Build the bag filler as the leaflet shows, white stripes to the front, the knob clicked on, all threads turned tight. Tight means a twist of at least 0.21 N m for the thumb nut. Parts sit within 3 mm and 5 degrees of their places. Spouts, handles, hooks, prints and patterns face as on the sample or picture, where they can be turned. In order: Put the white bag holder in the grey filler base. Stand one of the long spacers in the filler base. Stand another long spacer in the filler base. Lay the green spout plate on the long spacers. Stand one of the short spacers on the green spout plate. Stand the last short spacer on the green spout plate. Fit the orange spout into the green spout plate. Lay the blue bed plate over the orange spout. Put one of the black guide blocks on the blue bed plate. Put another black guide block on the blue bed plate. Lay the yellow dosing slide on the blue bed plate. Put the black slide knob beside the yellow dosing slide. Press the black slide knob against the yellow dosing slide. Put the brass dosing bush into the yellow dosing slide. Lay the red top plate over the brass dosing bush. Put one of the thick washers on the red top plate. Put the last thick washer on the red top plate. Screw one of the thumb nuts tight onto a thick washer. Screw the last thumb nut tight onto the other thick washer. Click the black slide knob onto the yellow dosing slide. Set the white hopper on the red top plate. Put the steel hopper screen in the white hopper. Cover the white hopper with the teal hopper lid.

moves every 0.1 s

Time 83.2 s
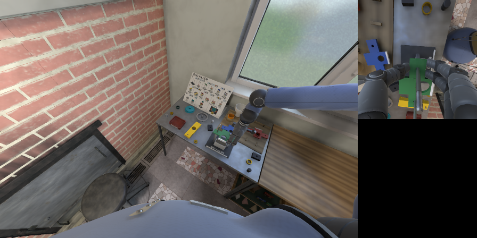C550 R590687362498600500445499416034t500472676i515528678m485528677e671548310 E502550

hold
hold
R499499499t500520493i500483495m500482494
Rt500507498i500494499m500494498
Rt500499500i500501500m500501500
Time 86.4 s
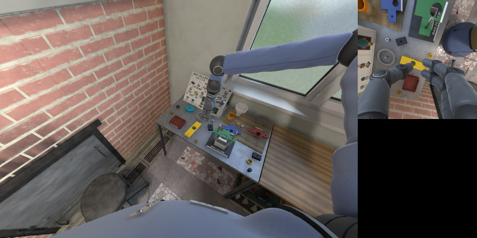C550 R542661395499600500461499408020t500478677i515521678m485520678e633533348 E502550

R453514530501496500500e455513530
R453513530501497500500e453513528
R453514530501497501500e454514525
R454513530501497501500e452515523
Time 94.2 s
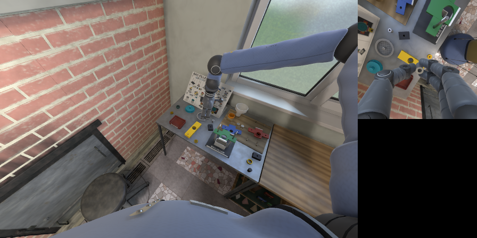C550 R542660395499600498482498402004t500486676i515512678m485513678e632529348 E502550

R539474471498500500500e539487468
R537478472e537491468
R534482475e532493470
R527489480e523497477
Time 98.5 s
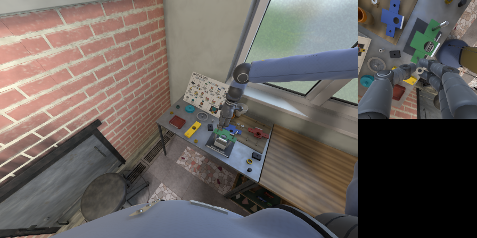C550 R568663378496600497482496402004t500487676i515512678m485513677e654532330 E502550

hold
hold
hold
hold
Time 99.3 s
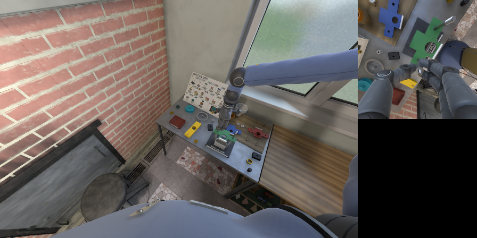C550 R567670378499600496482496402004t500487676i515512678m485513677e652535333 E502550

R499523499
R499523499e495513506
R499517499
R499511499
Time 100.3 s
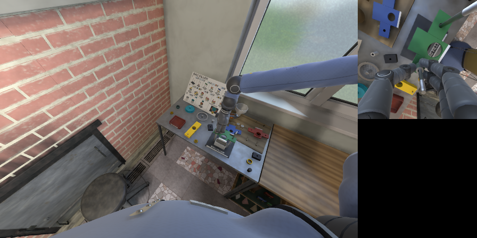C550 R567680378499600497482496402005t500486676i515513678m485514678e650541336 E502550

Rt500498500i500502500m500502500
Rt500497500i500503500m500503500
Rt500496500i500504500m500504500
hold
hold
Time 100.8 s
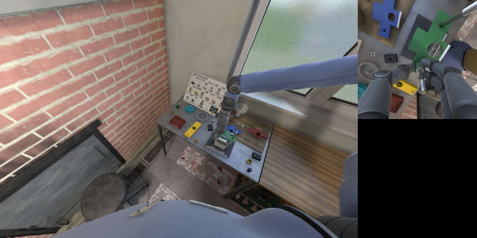C550 R567680378499600497482496402014t500482676i515518678m485518678e650541335 E502550

Rt500498500m500500499
Ri500501500m500500501
hold
Rt500499500m500500501
hold
R499498499t500498500i500502500m500502499
R499492499
R499484499m500502500
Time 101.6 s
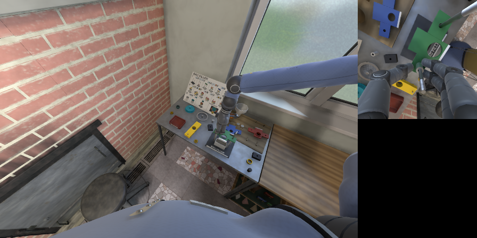C550 R567679378499600496482496402019t500479676i515520678m485520678e650540335 E502550

R498473499
R498465499
R499459499e505478492
R499457499499502500500e505476491
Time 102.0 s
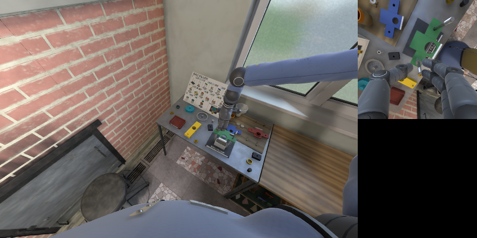C550 R567668378499600497482497402020t500478676i515520678m485521678e652533332 E502550

R500459504499512500500e502479493
R500469510500522499500e500489497
R501485520500530498500e496499504
R503502527500534499500e495509507
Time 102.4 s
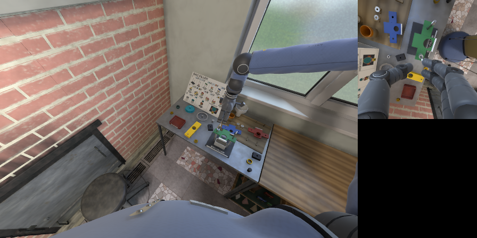C550 R568653383499600497455497411020t500478676i515520678m485521678e652527332 E502550

R504515534500535499500e491516512
R504524538501535499500e487520516
R504529539501533499500
R505533538501532499500
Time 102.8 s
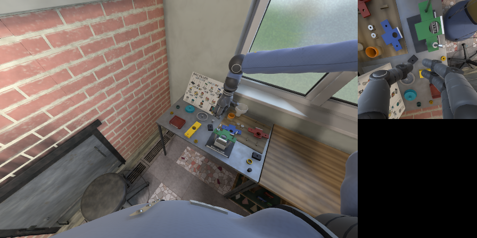C550 R570663399499600497417498444020t500478676i515520678m485521678e647534337 E502550

R504535537502532499500
R504536537502532499500
R504539535502533499500e482531516
R504541532502533499500
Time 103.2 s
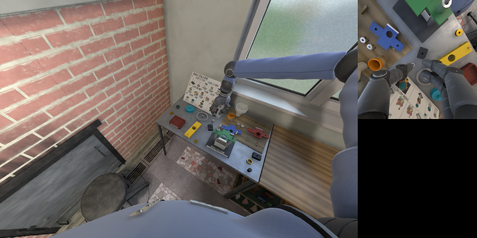C550 R573679414499600497401499488020t500478676i515520678m485521678e639546344 E502550

R502544527502533499500
R502545522502533499500
R501543515502529499500
R501537507502524500500e492531502
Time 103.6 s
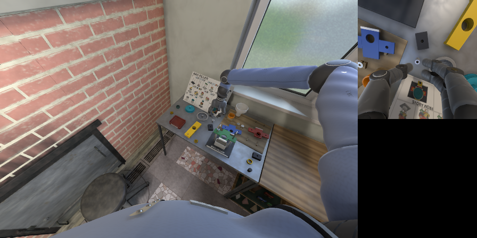C550 R574697424500600498406501534020t500478676i515520678m485521678e633561349 E502550

R499527502502517500500e495522500
R499517500502511500500e496515501
R499507499501505499500
hold
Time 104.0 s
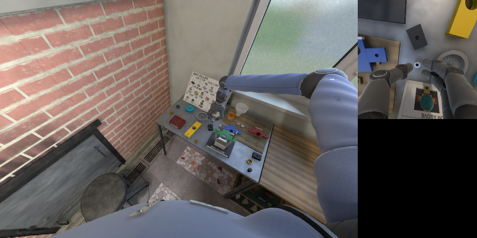C550 R574706425500600499414500551020t500478676i515520678m485521678e631567349 E502550

R499499499501500500500
hold
hold
hold
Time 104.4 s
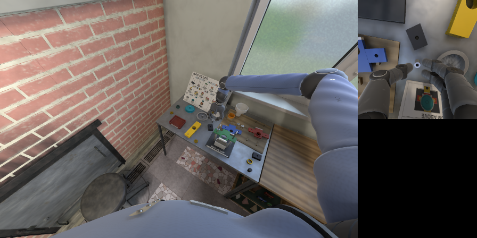C550 R574706425500600500414500551020t500478676i515520678m485521678e631568349 E502550

R502503499
R504508499m500499500
R503513498t500503499i500497499m500497499
R500514499t500500501i500499500m500499500
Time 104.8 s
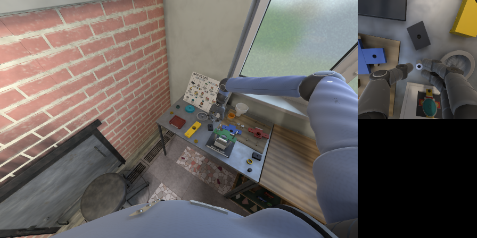C550 R576711425500600500414500551018t500479676i515519678m485519678e631570349 E502550

R499513499t500503499i500497499m500497499
R499510499500500500500t500506498i500495499m500495499
R499506498t500500501i500500501m500500501
Rt500498501i500502501m500502501
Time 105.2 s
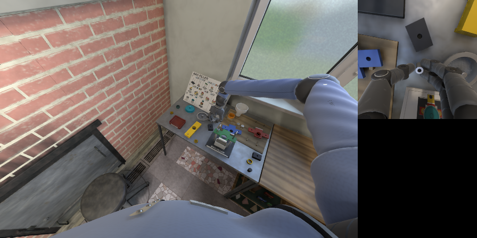C550 R576715425500600500414500551013t500482676i515517678m485517678e630573349 E502550

hold
Rt500504500i500496500m500496500
Rm500494500
Rt500505500i500495500
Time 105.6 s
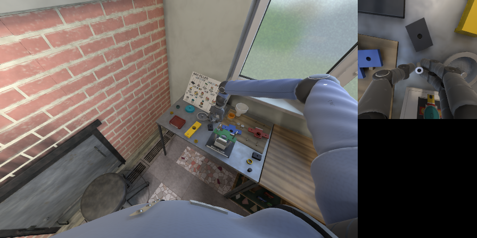C550 R576715425500600500414500551009t500484677i515515678m485515678e630573349 E502550

Rt500505500i500495500m500494500
Rt500500499i500499500m500494500
Rt500503499i500497499m500497499
Rt500507496i500495497m500496497
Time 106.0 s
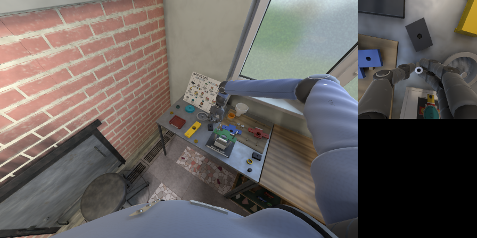C550 R576715425500600500414500551006t500484677i515514678m485512679e630573349 E502550

Rt500510496i500494497m500496497
Rt500507497i500496498m500497498
Ri500495498m500496498
Rt500506498
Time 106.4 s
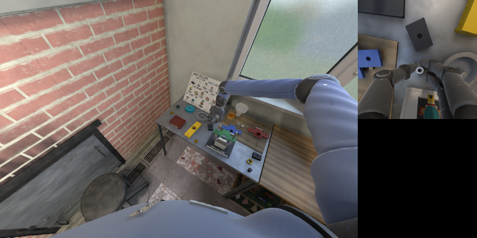C550 R576715425500600500414500551005t500486676i515514678m485512678e630573349 E502550

Ri500494498
hold
R499497500t500507498m500495499
R499492499
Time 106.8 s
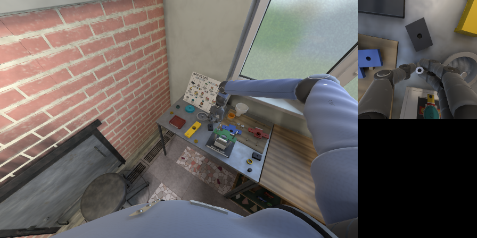C550 R576714425500600500414500551004t500486676i515514678m485512678e630573349 E502550

R499484498i500493498m500495498
R501475491t500507497m500494498
R504469483e516482492
R507463473500499500500t500508497
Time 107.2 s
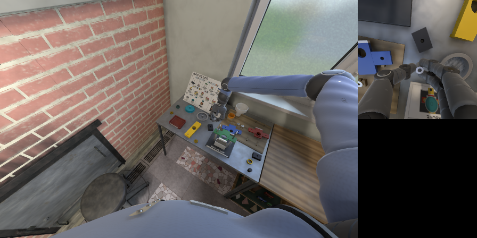C550 R577704420500600500414500551004t500486676i515514678m485512678e635567346 E502550

R508459466500499501500i500492497
R510458462500499501500m500494497
R510459460
R509459459499499501500e531478472
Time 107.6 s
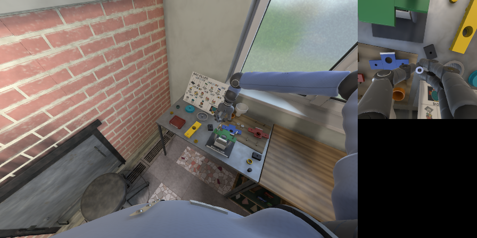C550 R581687405499600502413498550004t500486676i515513678m485511678e650558335 E502550

R509460460e528478473
R510460460499499500500
R510460459
R510460459499499501500
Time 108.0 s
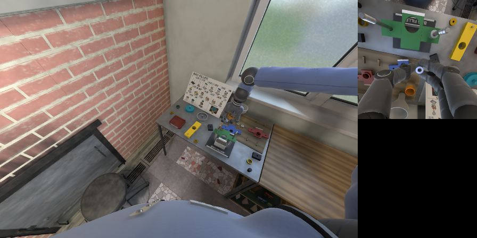C550 R585671388498600502413497548004t500486676i515513678m485511677e662549322 E502550

R510460458499499501500
R510460459e525485465
R510462460499499500500e521482467
R509467463499499500500e518477469
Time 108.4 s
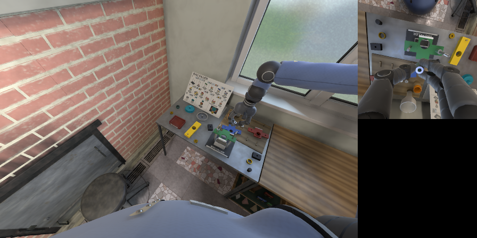C550 R589655371497600503412496547004t500486676i515513678m485511677e672543308 E502550

R507473467499499501500e515480471
R505484476e510490479
R503493484499499500500
hold
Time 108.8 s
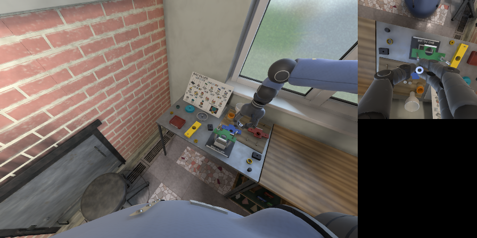C550 R591650363496600502411495546004t500486676i515513678m485511677e677537299 E502550

R499499498
hold
hold
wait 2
R499498499
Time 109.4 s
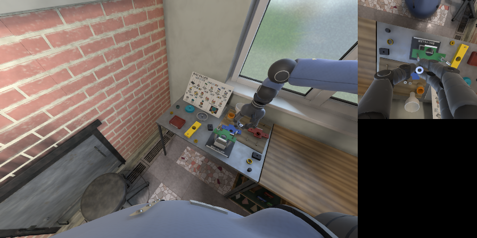C550 R591650362496600502411496546004t500486676i515513678m485511677e677537298 E502550

hold
hold
R498504498499500500500t500509496i500491496m500495498
R497510497498501500500
R497513496498501501500
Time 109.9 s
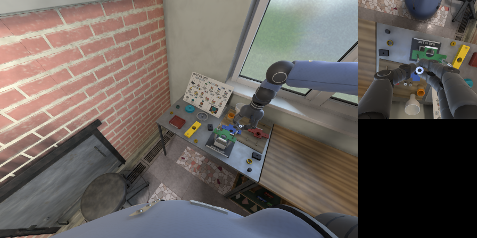C550 R591652362496600500412496546004t500486676i515513678m485512678e676538300 E502550

R497512497
R498509497
R499506498
R499504499
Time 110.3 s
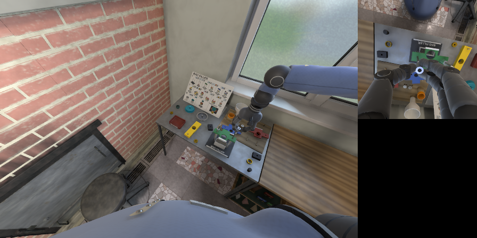C550 R591656361495600499412496547004t500486676i515513678m485512678e676540300 E502550

R498504499
hold
hold
hold
R499503498
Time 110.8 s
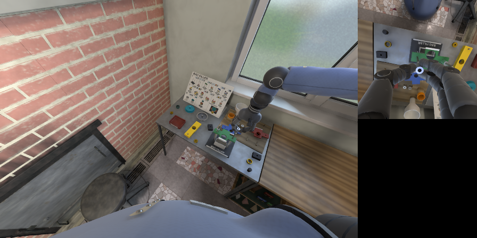C550 R591658361495600499412496547004t500486676i515513678m485512678e676541300 E502550

R499508498502500499500
R498510498
R498508498502500499500
R499507498
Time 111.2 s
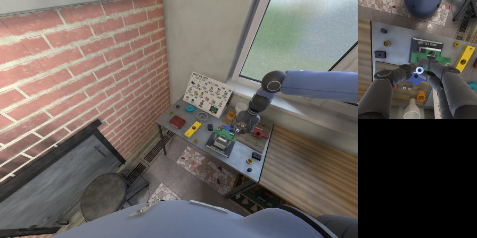C550 R590662361496600502412496547004t500486676i515513678m485512678e676543301 E502550

R499505498
hold
hold
hold
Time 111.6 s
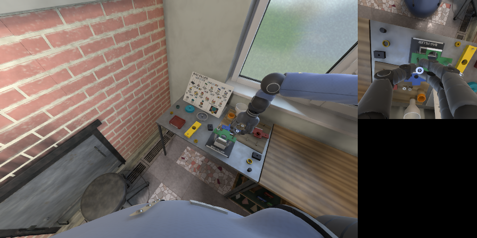C550 R591664361496600502412496547004t500486676i515513678m485512678e676544301 E502550

R499504499499500500500e498501502
R499511500498500501500e497504504
R499517500498500501500e498506504
R500521500e498511503
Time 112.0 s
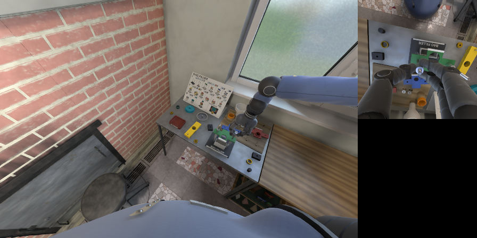C550 R591669361496600500412496547004t500486676i515513678m485512678e675545303 E502550

R499525499e499513503
R499524499500500500500
R499516500
R499512498
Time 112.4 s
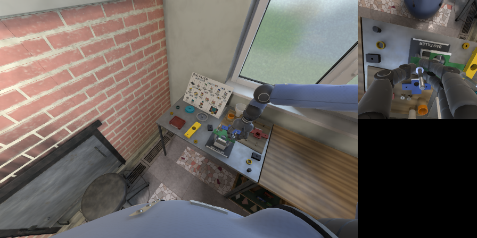C550 R591680361495600499412497547004t500486676i515513678m485512678e674550305 E502550

R499503499
hold
hold
Rt500504498i500496498m500498499
Rt500501500i500499500m500499500
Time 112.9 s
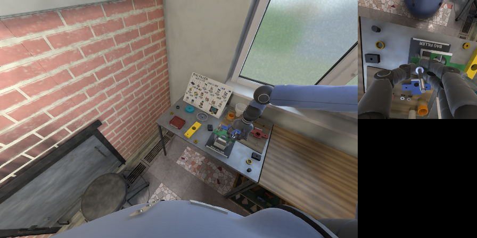C550 R591681361495600499412496547004t500486676i515513678m485512678e674551305 E502550

Rt500499500i500501500m500501500
Rt500497500i500503500m500503500
Rt500496500i500504500m500504500
Rm500504500
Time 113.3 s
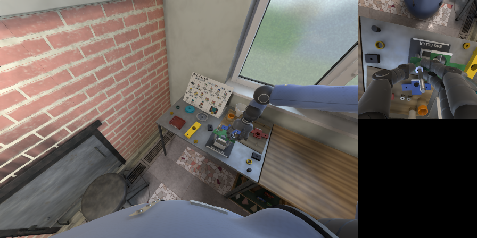C550 R591681361495600499412496547011t500482676i515517678m485515678e674551305 E502550

Rm500503500
Rt500498500m500503500
Ri500501500
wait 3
R499492499t500491500i500509500m500508500
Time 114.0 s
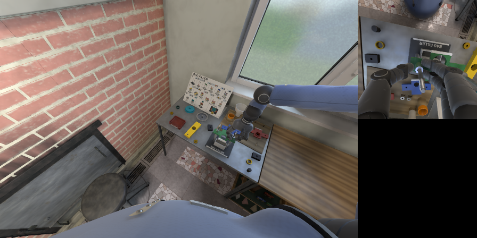C550 R591681361495600499412496547016t500480677i515519678m485519678e674551305 E502550

R499484499t500483500i500517500m500517500
R499473499t500479500i500521500m500521500
R499464499
R499458499e505482491
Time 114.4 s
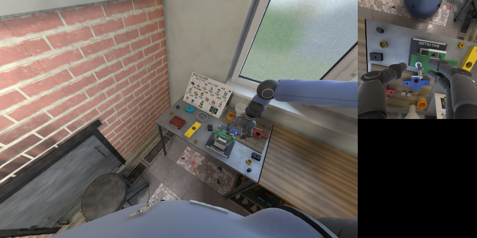C550 R591671361495600500412496547055t500460677i515538678m485538678e675547302 E502550

R499456501e503479493
R502459510
R506468522499500499500e496481505
R510487536499501499500e489481516
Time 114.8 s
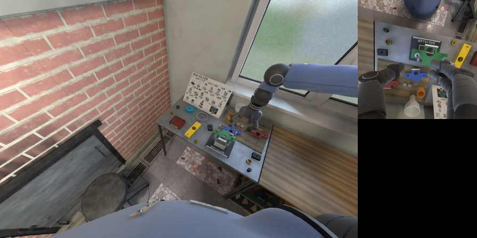C550 R592656364495600500412496547061t500458677i515541678m485541678e675539302 E502550

R512508545500501498500e487491522
R513522547500501498500e485504525
R514525545e486508523
R514527542501501499500
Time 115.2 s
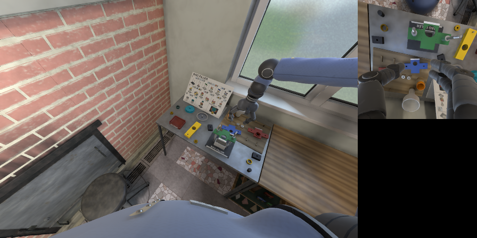C550 R598661385497600498412498548061t500458677i515541678m485541678e669537312 E502550

R513527541
R512527542502501499500
R513529543
R513530544502501498500
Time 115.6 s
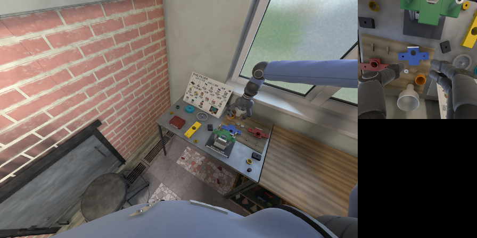C550 R604673403497600499413498549061t500458677i515541678m485541678e661542322 E502550

R513530543
R512529542501501499500
R512529540501501499500
R510528535
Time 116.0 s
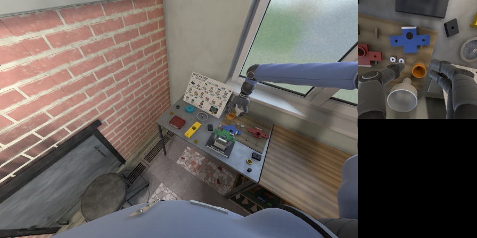C550 R610686421498600498414499550061t500458677i515541678m485541678e651550334 E502550

R508525528502501498500
R506520518
R503514509
R501507502
